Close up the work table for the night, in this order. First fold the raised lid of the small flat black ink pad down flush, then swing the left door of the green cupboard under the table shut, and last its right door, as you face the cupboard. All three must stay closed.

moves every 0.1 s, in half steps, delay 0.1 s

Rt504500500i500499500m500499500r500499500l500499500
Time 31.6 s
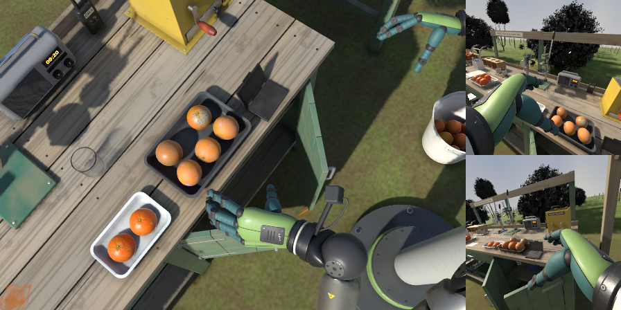C571 R577737390433554450427462556096t515488623i521606624m504606625r487607622l472604602e682774364 L485700299465565568593534516096t515512623i521394624m504394625r487393622l472396602e526741212

Rt520511501m500485501r500490501l500490505
Rt520521502i501490503m500483501r499483503l498487506
Rt516537502i500487503m500483500r500483502l499486506
Rt509539498m500484499r500485501
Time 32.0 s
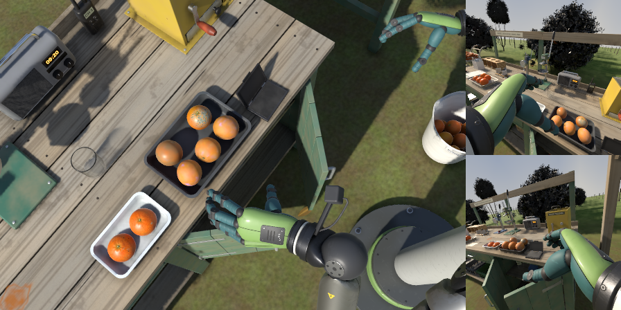C571 R577737390433554450427462556080t533502625i522601626m504592626r487594624l471594607e682774364 L485700299465565568593534516096t515512623i521394624m504394625r487393622l472396602e526741212

Rt505540493i500495501m500488499r500490499l501495501
Rt504539487i500496500r500493499
Rt503531486r500495498l500498500
Rt503520489r500496498l501496500
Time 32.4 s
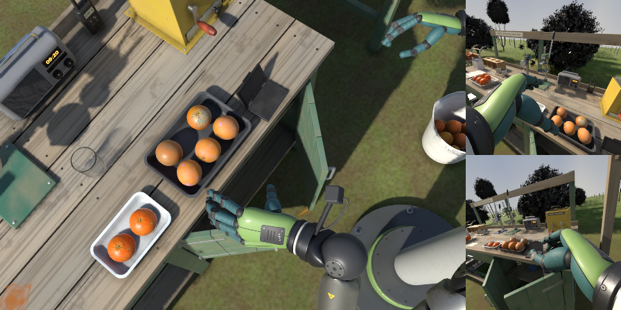C571 R577737390433554450427462556019t540551617i521590628m504579625r487581623l471587609e682774364 L485700299465565568593534516096t515512623i521394624m504394625r487393622l472396602e526741212

Rt503509493i500496499
Ri500496500l501496500
Rt502501498i500495499l500497500
Rt502500499i500494499l500498500
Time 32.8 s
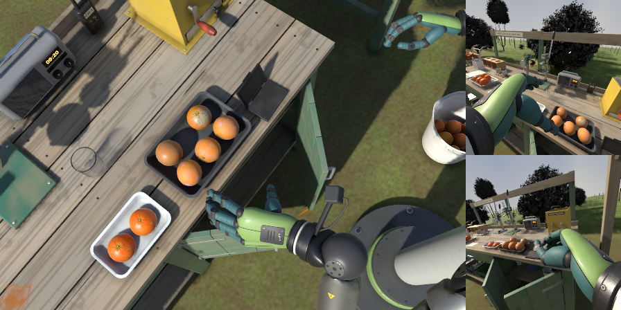C571 R577737390433554450427462556002t544565608i521585627m504578625r487578621l472582609e682774364 L485700299465565568593534516096t515512623i521394624m504394625r487393622l472396602e526741212

Rt503500499
R486504499504502499500t505500498i500495499
R466510498509502498500t509501497
R438516497514504495500t511501495
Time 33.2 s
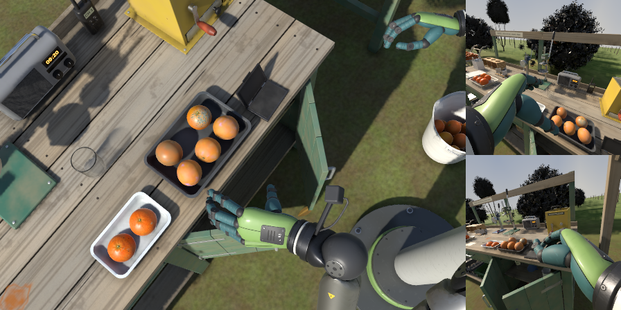C571 R575737390433556451427461556000t548565606i521579626m504578625r487578621l472581609e681774365 L485700299465565568593534516096t515512623i521394624m504394625r487393622l472396602e526741212

R417522497523508493500t510502495
R402528496527508491500t507501496
R398528495527508491500t507502495
R395528495527510491500t509503493e434488514
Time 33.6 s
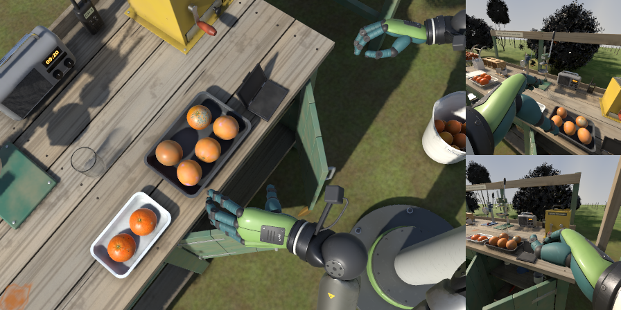C571 R556743390434567465427456552000t560567601i521578626m504578625r487578621l473581609e669774367 L485700299465565567593534516096t515512623i521394624m504394625r487393622l472396602e526741212

R395528495529510493500t510503492e445478528
R397530496530510492500t509504491e447470540
R395530495529510490500t508504491e441462542
R398528495527510491500t507504490e437458538
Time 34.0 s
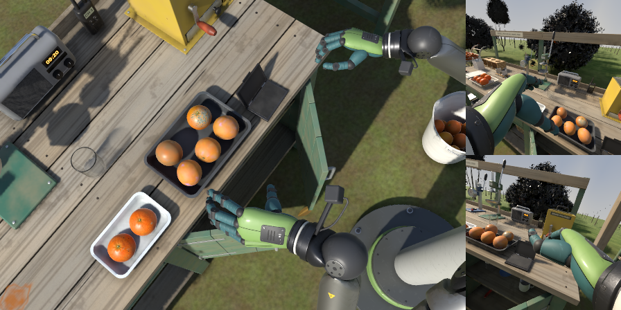C571 R534750390438577484427450547000t571571591i521578626m504578625r487578621l472581609e656769372 L485700299465565567593534516096t515512623i521394624m504394625r487393622l472396602e526741212

R395530495529510493500t506505490e429454532
R397530496529508493500t506505489e420460507
R394530496529508493500t504505490e409470480
R398530495526510493500e407474460
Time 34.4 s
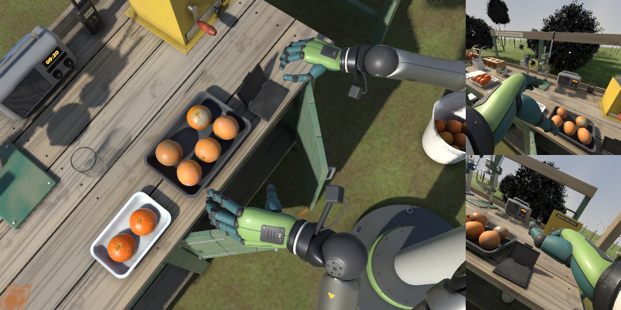C571 R508757390443582508427445540000t580577577i521578626m504578625r487578621l472581609e635759377 L485700299465565567593534516096t515512623i521394624m504394625r487393622l472396602e526741212

R405530494525510491500e412464469
R422524495522506494500e431456487
R445516499516504497500e452460498
R470510500509504498500e473476500
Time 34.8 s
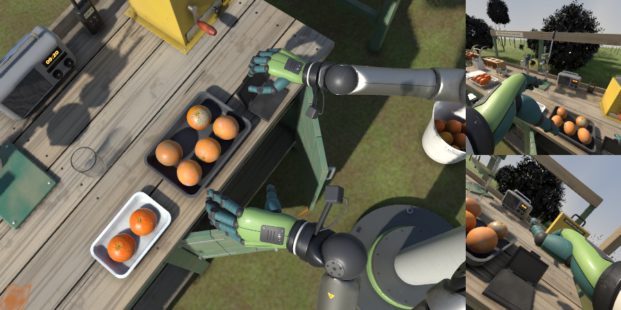C571 R493762390447582522426443535000t581579573i521578626m504578625r487578621l472581609e622752373 L485700299465565567593534516096t515512623i521394624m504394625r487393622l472396602e526741212

hold
hold
hold
R498502504 L497504500
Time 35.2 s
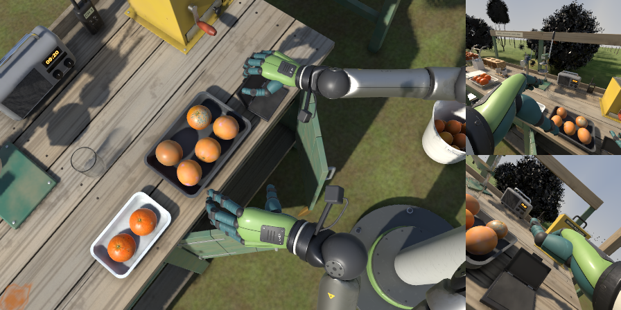C571 R490763390448582525426443535000t581579573i521578626m504578625r487578621l472581609e618749373 L485700299465565568593534516096t515512623i521394624m504394625r487393622l472396602e526741212

R491510514499500499500e492484510 L488518495497502503500
R482520525497500497500e484468518 L475538490494504505500
R480528529497500497500e481464517 L464562484493508507500
R482532527499500496500e480468510 L459582478491510511500
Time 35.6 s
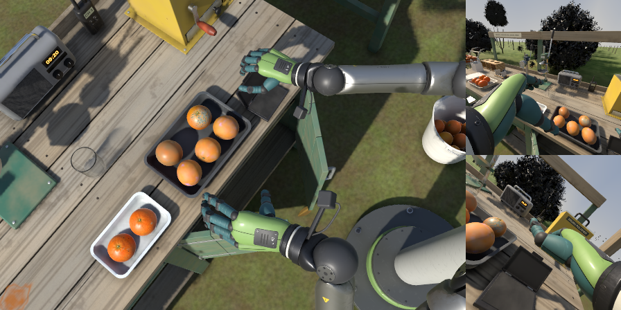C571 R488766394450583524425444536000t581579573i521578626m504578625r487578621l472581609e617746375 L481706298465566567592536513096t515512623i521394624m504394625r487393622l472396602e530745211

R488534516e486478505 L462594473488510514500
R497534506e494488503 L469598472488510514500
R506528497e504500504 L480600469488512514500
R510518493e511506509 L490604468488512514500
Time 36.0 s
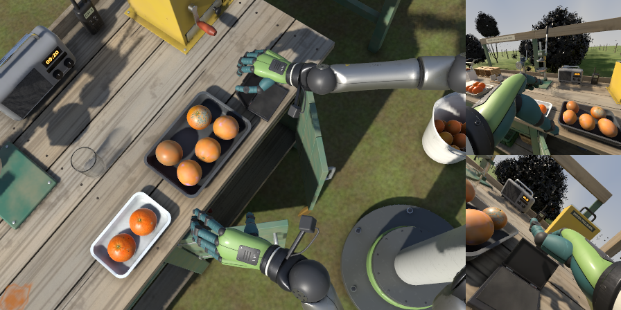C571 R486774397451584524424446536000t581579573i521578626m504578625r487578621l472581609e613741376 L474727292464568564589546502096t515512623i521394624m504394625r487393622l472396602e549757206

R518504487e518504516 L502602469488512514500
R525494486e526506523 L513602469487512512500
R528490483 L524600470488510511500
R529492479 L533600468489510512500
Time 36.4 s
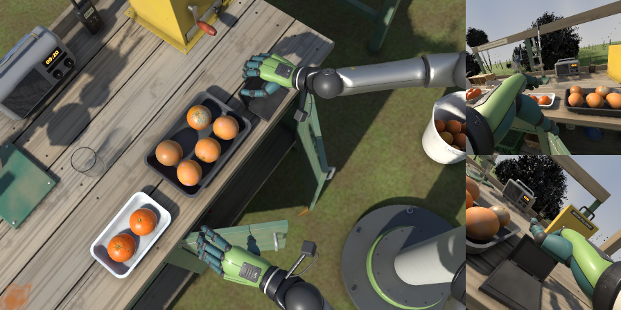C571 R490774394451584524424445536000t581579573i521578626m504578625r487578621l472581609e617742380 L475749285463570561584553489096t515512623i521394624m504394625r487393622l472396602e568758198

R532498476500500503500 L538596468489512512500
R537504475501500504500 L541594468488512511500
R540514472503500506500 L541594468488512511500
R541520471504500507500 L543594470489512512500
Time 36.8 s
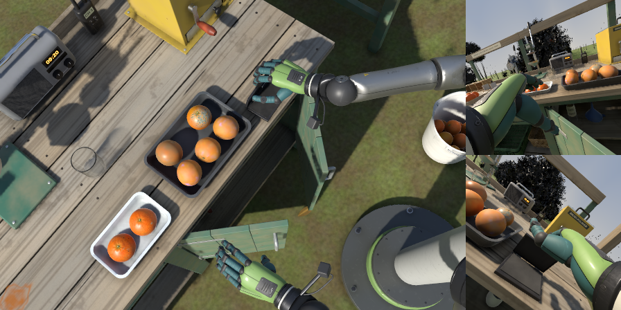C571 R498774389449582524426443536000t581579573i521578626m504578625r487578621l472581609e624747382 L483770278462572558577559477096t515512623i521394624m504394625r487393622l472396602e583753190

R538528468504500507500e540538494 L542596472489510512500
R534536469504500507500 L539598475488510511500
R526540472504498507500 L535600482488512511500
R518540475504500507500 L530602489488512511500
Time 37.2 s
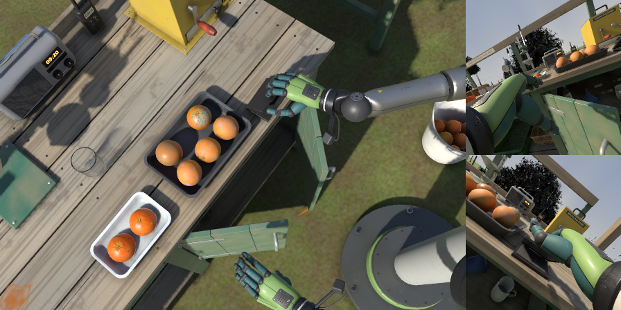C571 R505780382444579527429438534000t581579573i521578626m504578625r487578621l472581609e633755380 L491791272459573555569564467096t515512623i521394624m504394625r487393622l472396602e589749186

R511536485 L526600498488512511500
R503530492 L521600505488512511500
R499524499 L515594513488512511500
R500522500 L512596519488512511500
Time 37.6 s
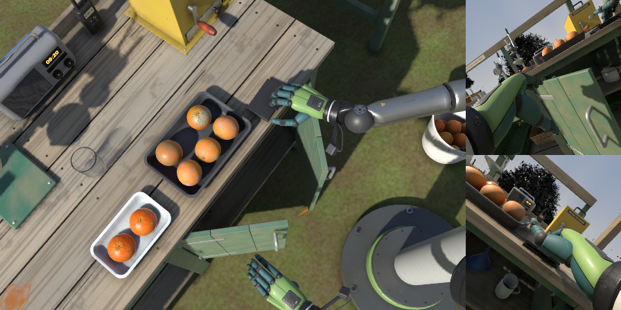C571 R507787379442577528431436533000t581579573i521578626m504578625r487578621l472581609e636761375 L497813271458574553560566455096t515512623i521394624m504394625r487393622l472396602e587752188

R501518499m500498500 L503590524490510509500
Rm500497500 L500582527491508508500
R499512501499498499500i499498499m500494500 L499562523493506507500
Ri499496499m501491500 L499542517496504504500
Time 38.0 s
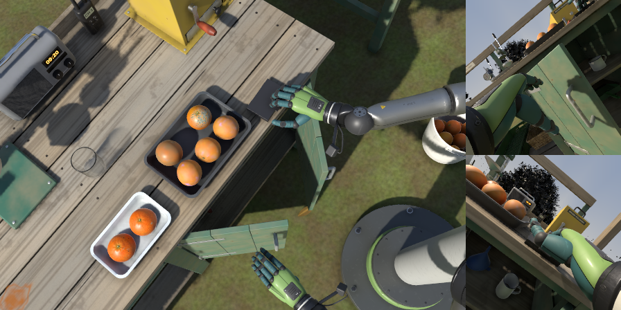C571 R507788379441576528431435533000t581579573i521579626m504580625r487578621l472581609e637762373 L498832276456574551551567447096t515512623i521394624m504394625r487393622l472396602e582761197

Ri500495499m501489500 L498520510
R500512500m502490501 L500506503497502500500
Ri501496500m502489500 L500500500
Ri501498501 L500500500500500500500
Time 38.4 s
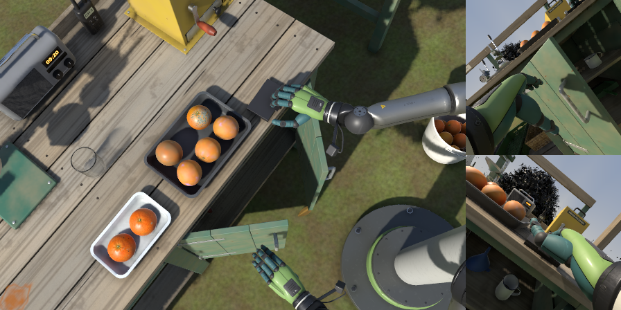C571 R507788379441575528432434532000t581579573i521576625m504578626r487578621l472581609e637762373 L497836278455574550549567444096t515512623i521394624m504394625r487393622l472396602e580764201

Ri501500501m501489497
Ri500502501m500489496
R499510499i499505501m499491496 L497500503
R494488503i498506501m499492496 L496500520
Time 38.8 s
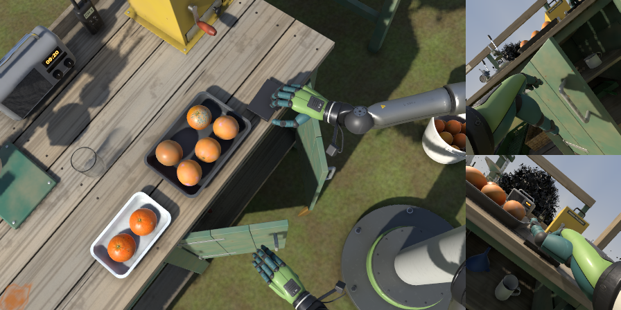C571 R507788379441575528432434532000t581579573i522577626m505578626r487578621l472581609e637762373 L497836278455574550549567444096t515512623i521394624m504394625r487393622l472396602e580764201

R491462505i498505500m499492497e489478524 L495500537
R509436498496498498500i500500499m499499499e505474538 L493500546
R537434488494496497500i501497499m500505502e530482545 L492500548500502500500
R570458491493494498500m500507502e561492547 L489498559500504500500
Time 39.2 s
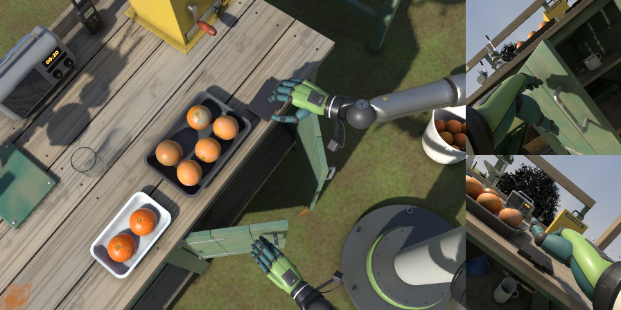C571 R508779379442577526430436533000t581579573i520581626m503571622r487578621l472581609e636759378 L496836286455574550549567444096t515512623i521394624m504394625r487393622l472396602e580766204

R589488500492492497500m501506502 L484500571500506500500
R597520509492492497500i500499500 L476500578500506500500
R594542515493492498500 L471500578499506499500
R593552516493494498500 L464500576
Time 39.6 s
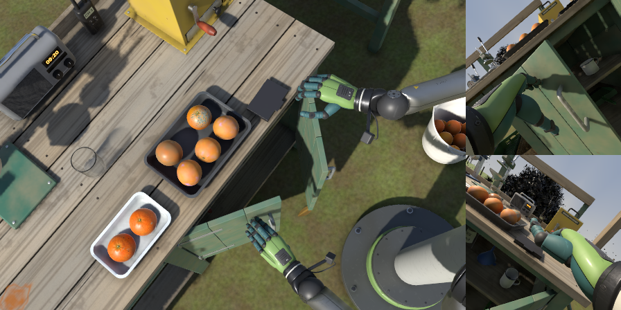C571 R527778379442579518427439532000t581579573i521578625m504578625r487578621l472581609e653759386 L492836301457574552547567443096t515512623i521395624m504394625r487393622l472396602e574770212

R591554517493494498500e597500512 L459500574500500500500i501499500
R586558517493492498500 L457498571i501499500
R577568517492492497500 L454498566500498500500
R563582513492492497500 L456500553500496500500i501498499
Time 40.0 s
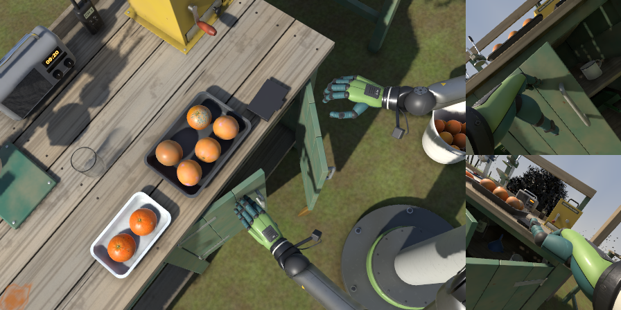C571 R549793382442581510425442532000t581579573i521578625m504578625r487578621l472581609e678760388 L482836319458574552547567443096t515512623i521394624m504394625r487393622l472396602e563775228

R546590509492492497500 L468500539i500499500
R524592505492492497500 L476500527
R506594503493494498500 L481500520500498500500
R490592501493494498500 L484500518
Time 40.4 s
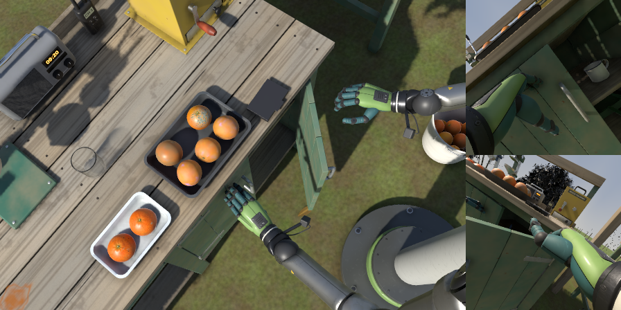C571 R555813383443582502422445530000t581579573i521578625m504578625r487578621l472581609e683765380 L476836326457574551548567444096t515512623i522393624m504394625r487394622l472396602e559776235

R483584499493494498500 L485500513500498500500
R480560499 L490500509
R485542498499498499500
R492520500499500499500 L494502503499500499500r499496499
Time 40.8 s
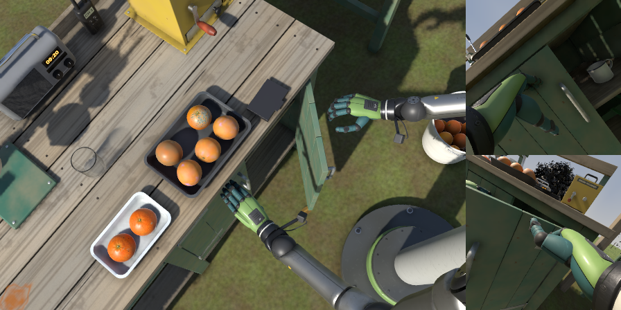C571 R551826383444583498421447530000t581579573i521578625m504578625r487578621l472581609e678771372 L474836327456574551548568444096t515512623i522394624m504394625r488396622l472396602e558776238

hold
Lr499495499
Lm499498500
R496500501 L497500500r498494499
R480500499 L506498486
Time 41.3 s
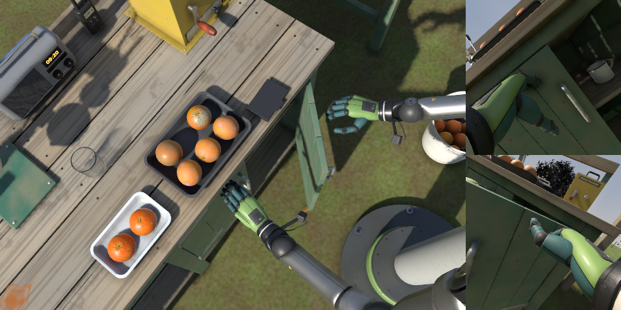C571 R551827383444583497420448530000t581579573i521578625m504578625r487578621l472581609e676772371 L474836327455573551548568444096t515512623i522394624m504395625r488396622l472396602e559776238

R465500494 L519492467r498494499
R462498494 L537488442r500498499
R466500495500502500500 L549484426m500501500r501502500
R466500495500508500500 L554482419
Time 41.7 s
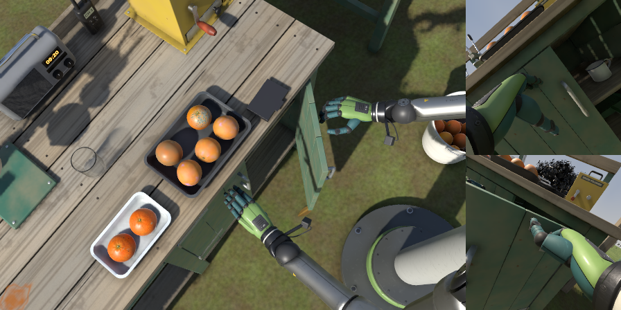C571 R545827382444583497420448530000t581579573i521578625m504578625r487578621l472581609e671772371 L479834321456574551549567444096t515512623i522394624m503393625r486390621l472396602e563776230

R461498492500512500500e463512474 L554482419500500500500r501502501
R451500493500516500500i501504500e452514462 L552484421
R445500496501520501500i501505500m500501501e446514452 L546486429
R445500499501522499500i501505500e442514445 L534488448r500501500
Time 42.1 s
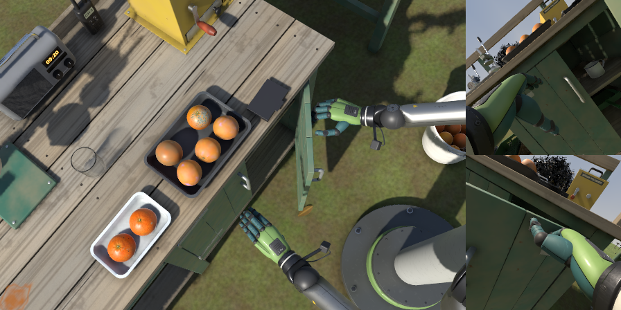C571 R536827381444583501423448537000t581579573i521577625m504577625r487578621l472581609e662774365 L490830303456574550549567444096t515512623i522394624m503394625r488392622l472396602e574771213

R446498503501522499500i500504500m499503502e437510439 L523492466
R447500507500522500500i500501500e434504439 L511498485
R450502510500524500500i499498500m499504501e430496447
R456502511500520500500i499497500m500503500e438488467
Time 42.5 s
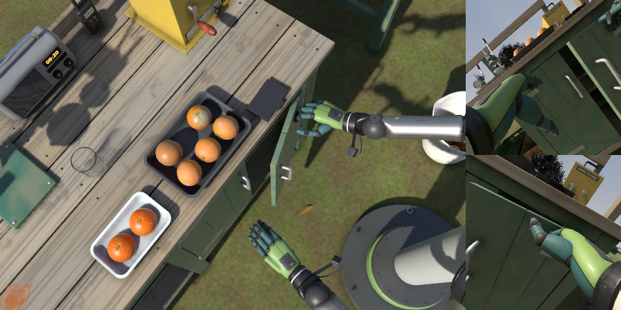C571 R525827382445583511430447549000t581579573i522581625m504578626r487578621l472581609e649776353 L496828295456574551549567444096t515512623i522394624m503394625r488393622l472396602e579767206

R464500511500516500500m501502498e447484486
R473498509500512500500i500498500m502500497e459484499
R480500507501510499500m502499497e473486506
R485500508501508499500m502498498e477488507
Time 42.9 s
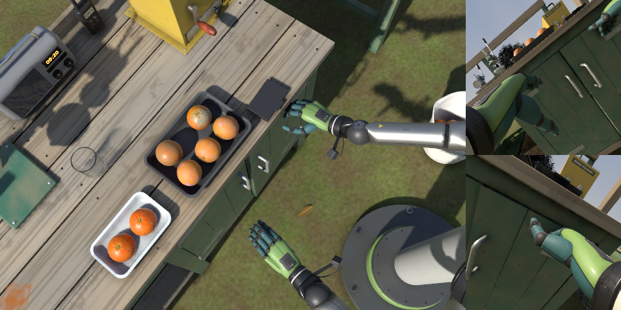C571 R517827385447583517437447557000t581579573i521578625m504579625r487578621l472581609e637773348 L496829295456574551549567444096t515512623i522394624m503394625r488393622l472396602e579767206

R487500506500506500500m500498501e481490506
Rm499500503
Rm497501503
R497504503m496505503
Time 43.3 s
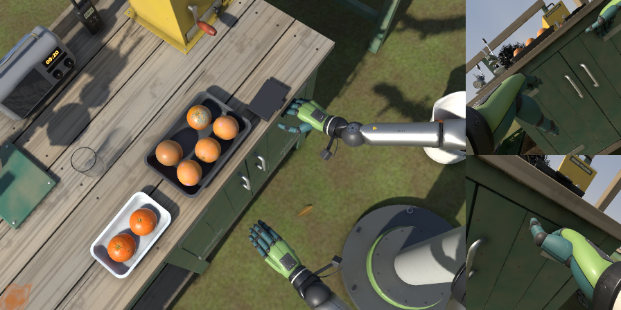C571 R514827386447582521440447560000t581579573i521578625m505572623r487578621l472581609e634771349 L496828295456574551549567444096t515512623i522394624m503394625r488393622l472396602e579767206

Rm496511503
R503502503t501492508i500493500m501499501r500493500l501494500
R518498500t496475525i500499500m501505500r500499500l502499500e525510510
R539494492t480458540i500506500m502511499r500506500l501505500e553520517 L500500500
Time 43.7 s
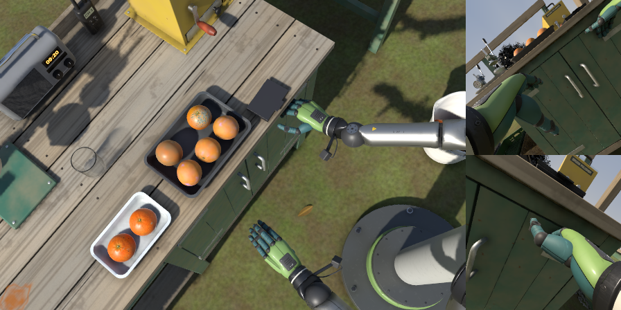C571 R514827386447583521440447560000t581578575i521576625m503573626r487577621l472580609e634771349 L496828295456574551549567444096t515512623i522394624m503394625r488393622l472396602e579767206

R566490478t453446542i500514500m501516500r500514500l500513500e583530511
R584484470t442449528i500517500m500517500r500517500l500512499e602532502
R589482468500500500500t452456512i500517500m500516500r501515500l500512497e606528498
R589482468t474468501i500514500m500517500r501515500l500513495e601520498
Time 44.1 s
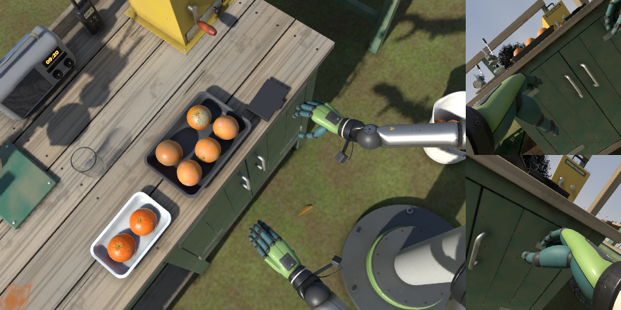C571 R527825382448583520440447560051t542522623i521587626m504588626r487587621l472589609e650777351 L496828295456574551549567444096t515512623i522394624m503394625r488393622l472396602e579767206

R588484469t490478498i500510500m500514500r500514500l500512494e596512496
R579486474t496489498i500507499l500508496
R558488480t499496499i500505499r500505500l500505497
R539492486e540502485
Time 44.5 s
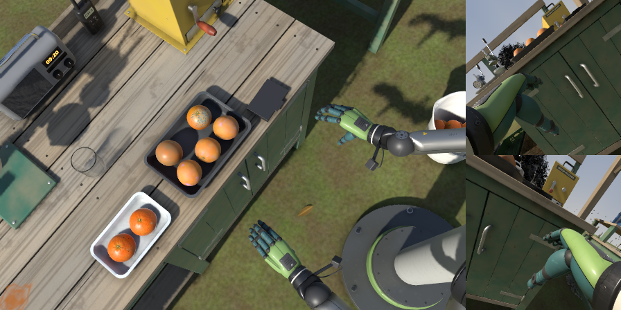C571 R546821375448583520440447560096t516489623i521603625m504606626r487605622l473601604e671780350 L496828295456574551549567444096t515512623i522394624m503394625r488393622l472396602e579767206

R519498494e519502485
hold
hold
hold
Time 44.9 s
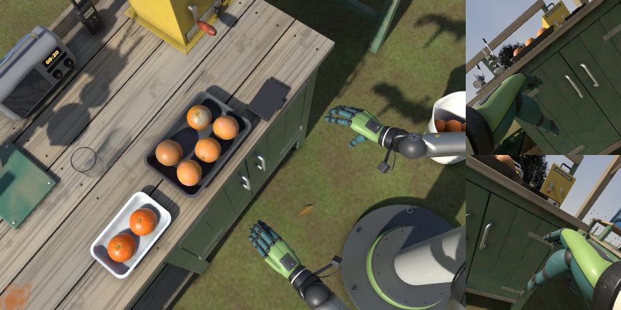C571 R551820373448583520440447560096t515488623i521604625m504607626r488607622l473602604e676780348 L496829295456574551549567444096t515512623i522394624m503394625r488393622l472396602e579767206

hold
hold
hold
hold
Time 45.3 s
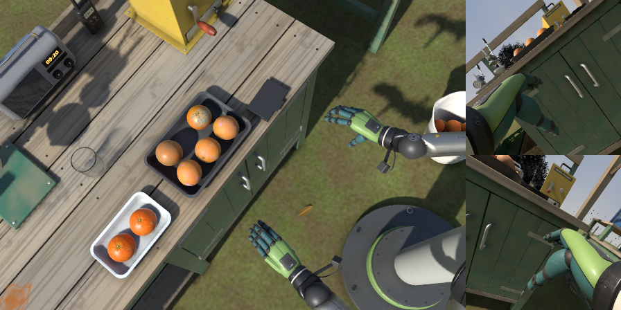C571 R551820373448583520440447560096t515488623i521604625m504607626r488607622l473602604e676780348 L496828295456574551549567444096t515512623i522394624m503394625r488393622l472396602e579767206

hold
hold
hold
hold
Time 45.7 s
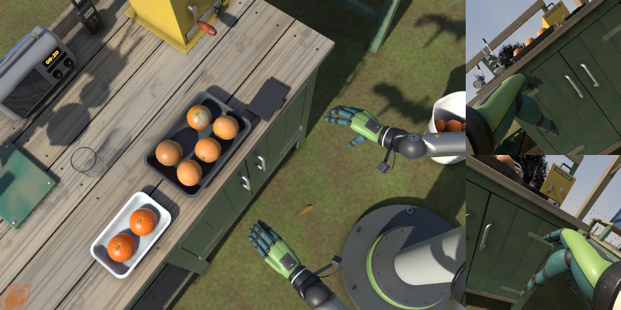C571 R551820373448583520440447560096t515488623i521604625m504607626r488607622l473602604e676780348 L496828295456574551549567444096t515512623i522394624m503394625r488393622l472396602e579767206

done
